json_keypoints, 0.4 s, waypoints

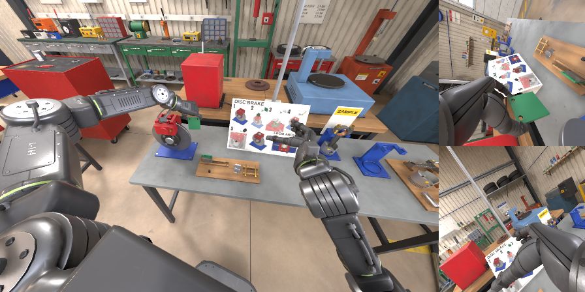R 489 -10 1192, 57 79 -23, 82 -56 9, 81, tips 13 -10 103, 18 89 104, 3 90 105, -11 90 102, -24 88 86. L 614 365 1051, 49 18 -85, -36 93 -1, 37, tips 14 -5 105, 13 -71 105, 5 -38 52, -9 -35 47, -18 -35 43. Base. Camera 128 33 1458, 64 27 -72, 38 -92 0
{"right": {"points": [421.1, -105.0, 1219.8, 448.1, 18.2, 1187.8, 530.6, -38.5, 1196.8], "thumb": [12.5, -10.3, 103.3], "index": [17.7, 89.0, 104.3], "middle": [3.3, 89.6, 105.3], "ring": [-10.5, 89.9, 102.2], "little": [-23.7, 87.8, 85.8]}, "left": {"points": [555.2, 343.5, 1153.1, 604.2, 391.6, 1050.6, 624.6, 338.3, 1051.2], "thumb": [13.9, -4.7, 104.6], "index": [12.5, -70.8, 105.3], "middle": [5.1, -38.0, 52.2], "ring": [-8.8, -35.3, 47.0], "little": [-18.3, -34.6, 42.7]}, "base": [0.0, 0.0, 0.000]}

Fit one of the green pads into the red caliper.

{"right": {"points": [421.1, -105.0, 1219.6, 448.1, 18.2, 1187.7, 530.6, -38.6, 1196.8]}, "left": {"points": [525.1, 428.6, 1213.7, 586.4, 466.8, 1115.7, 598.4, 426.7, 1116.5], "thumb": [13.9, -14.7, 104.5], "index": [13.5, -61.3, 105.4], "middle": [5.1, -38.0, 52.1], "ring": [-9.0, -35.5, 46.8], "little": [-17.9, -34.6, 42.7]}, "base": [0.1, -0.2, 0.001]}
